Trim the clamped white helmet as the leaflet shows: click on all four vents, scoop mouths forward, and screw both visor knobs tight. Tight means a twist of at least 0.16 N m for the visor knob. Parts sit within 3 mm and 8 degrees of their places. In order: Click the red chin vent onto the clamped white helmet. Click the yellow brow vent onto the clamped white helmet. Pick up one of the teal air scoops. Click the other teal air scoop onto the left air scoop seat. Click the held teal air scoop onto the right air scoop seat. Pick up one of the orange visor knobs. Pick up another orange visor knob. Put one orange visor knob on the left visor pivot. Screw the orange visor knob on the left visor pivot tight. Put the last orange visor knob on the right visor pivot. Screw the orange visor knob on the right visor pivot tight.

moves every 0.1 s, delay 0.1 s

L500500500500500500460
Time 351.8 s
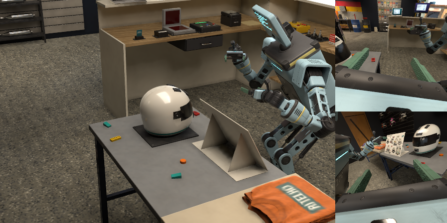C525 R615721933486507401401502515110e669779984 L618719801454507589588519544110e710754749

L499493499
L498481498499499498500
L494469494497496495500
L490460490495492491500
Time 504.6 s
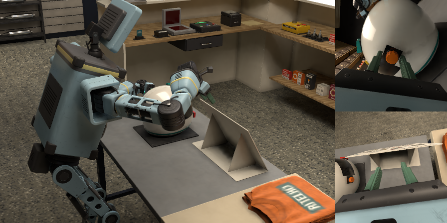C525 R551696704552579532553499415050e504674615 L483743824543499410485598492045e401741822

L500500500482501537500
L500499500479501545500e498499503
L499500500478500547500
L500500500478500547500
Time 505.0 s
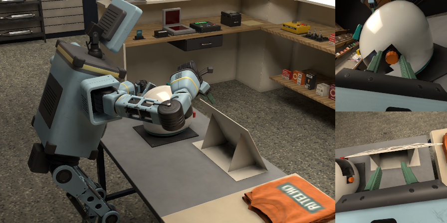C525 R551696704552579532553499415050e504674615 L483743824543499410443577472045e401740824

L500500500478500546500
L500500500478500546500
L499501500477500547500
L500500501477500547500
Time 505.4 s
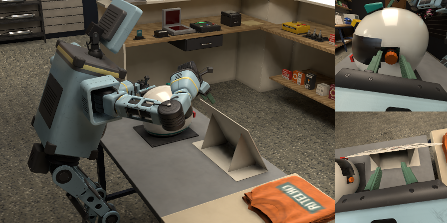C525 R551696704552579532553499415050e504674615 L483744824543499410410509457045e399739826

L500500500478500546500e498498503
L500500500478500546500
L500500500478500547500
L500500501478500547500
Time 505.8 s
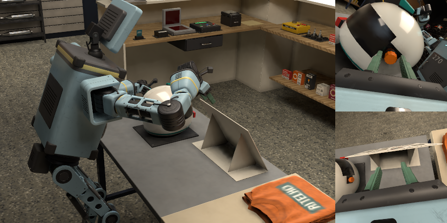C525 R551696704552579532553499415050e504674615 L483744824543499410430436468045e397738828

L500500500478500546500
L500500500478500546500
L500500500478500546500
L500500500478500546500
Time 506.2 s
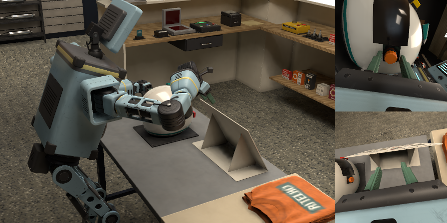C525 R551696704552579532553499415050e504674615 L483744824543499410491400497045e396736831

L499500500478500547500
L499500500478500546500
L500500501477500546500
L500500501478500546500e499496504
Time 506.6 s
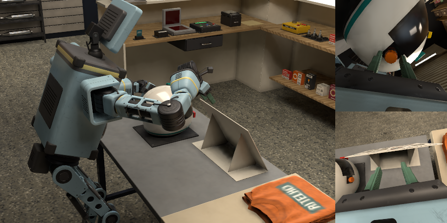C525 R551696704552579532553499415050e504674615 L483743824543499410558423528045e394733834

L500500500478500547500
L500500499478500547500
L500500500480500543500
L500500501487500527500
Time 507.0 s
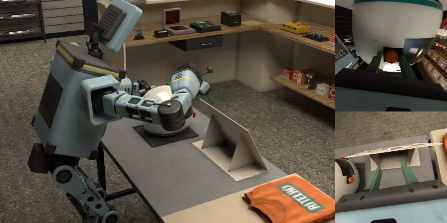C525 R551696704552579532553499415050e504674615 L483743824543499410590491543045e393731836

hold
hold
L500500500500500500472
hold
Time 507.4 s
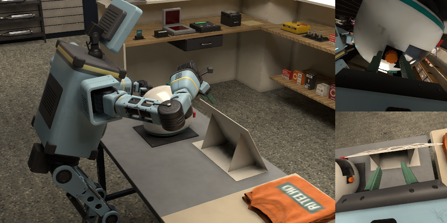C525 R551696704552579532553499415050e504674615 L483743824543499410589518542045e393730837

hold
hold
hold
hold
L499500500510500480500
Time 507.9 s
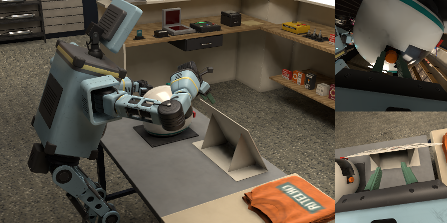C525 R551696704552579532553499415050e504674615 L483743824543499410589518542030e393730837

L500500500519500460500
L500500499522500454500
L500500500522500454500
L500500500522500453500
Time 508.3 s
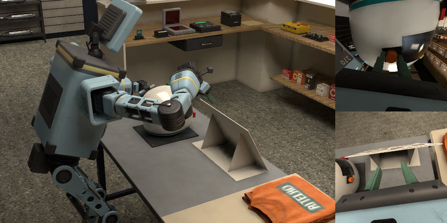C525 R551696704552579532553499415050e504674615 L483744824543499410581458540030e393732836

L500500500523500453500
L500499500523500453500
L500499500522500453500
L501499500522500454500e506506491
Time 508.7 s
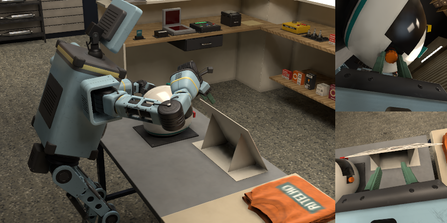C525 R551696704552579532553499415050e504674615 L482744824543499410530406516030e394734833

L501499500523500454500
L501499500523500454500
L501498500522500454500
L501498500523500453500
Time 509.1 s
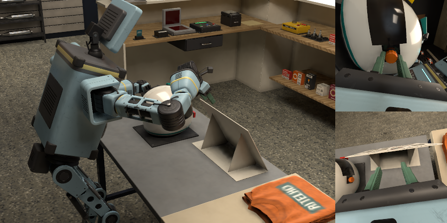C525 R551696704552579532553499415050e504674615 L482744824543499410461409483030e396737830

L501498500523500453500
L501498500522500454500
L501498500522500453500
L501497500522500453500e506505493
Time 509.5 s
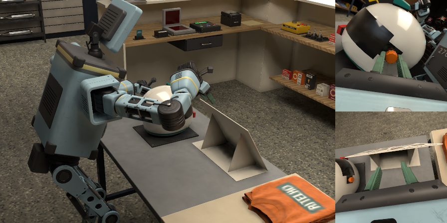C525 R551696704552579532553499415050e504674615 L482744824543499410415466460030e397738827

L500497500522500453500
L500497500522500453500
L500497500522500453500
L500497500522500453500
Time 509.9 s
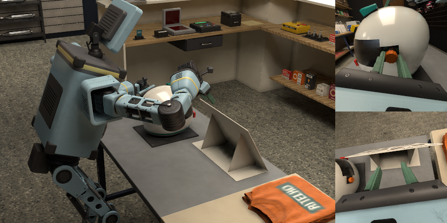C525 R551696704552579532553499415050e504674615 L483744824544499410419542460030e399740825

L500497500523501453500
L500497499522501453500
L500497499521501456500e507501494
L500497500513500473500
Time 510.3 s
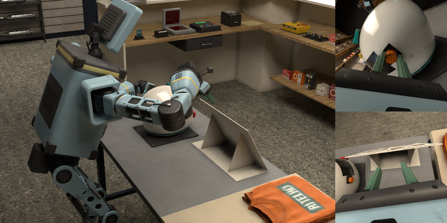C525 R551696704552579532553499415050e504674616 L483744824543499410470594484030e400741823

L500498500504500491500
hold
hold
L500500500500500500500
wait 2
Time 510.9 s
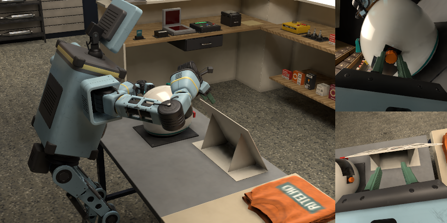C525 R551696704552579532553499415050e504674615 L483744824543499410485598492030e402741822

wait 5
L500500500500500500515
hold
hold
hold
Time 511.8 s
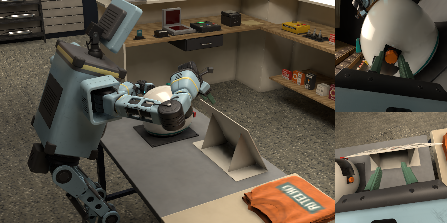C525 R551696704552579532553499415050e504674615 L483744824544499410485599492044e402741822

hold
L500500500494501512500
L500498500485501531500
L500498500479500543500
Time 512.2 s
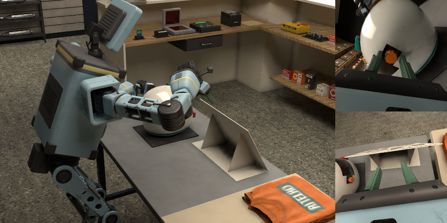C525 R551696704552579532553499415050e504674615 L483744824543499410471595485045e402741822

L499500499478500546500
L499500500478500547500
L500500500478500547500
L500500500478500546500
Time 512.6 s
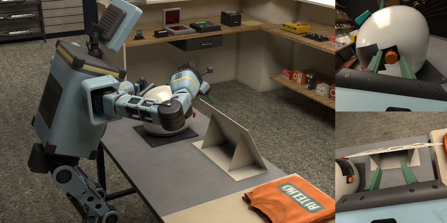C525 R551696704552579532553499415050e504674615 L483744824543499410419544461045e400740824

L500500500477500546500e498498502
L500500501477500547500
L500500500478500546500
L500500500478500546500
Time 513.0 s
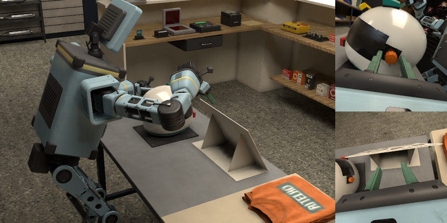C525 R551696704552579532553499415050e504674615 L483744824543499410414468460045e398739826

L500500500478500546500
L500500501478500547500
L500500500477500547500
L500500500478500546500
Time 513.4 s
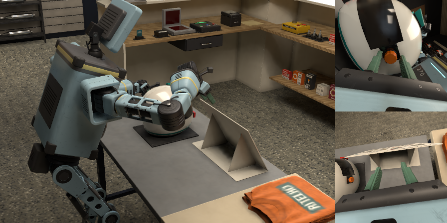C525 R551696704552579532553499415050e504674615 L483744824543499410459411481045e396737829

L499500500478500546500e497497504
L500500500478500546500
L500500500477500547500
L500500501477500547500
